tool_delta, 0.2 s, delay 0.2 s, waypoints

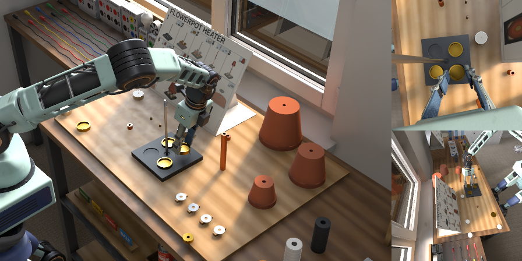R -33 1141 1374, -20 97 16, 64 0 77, 44. Base. Camera 1217, 0 62 78, 100 0 0

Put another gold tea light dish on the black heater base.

R500500503500500500494 B501501500
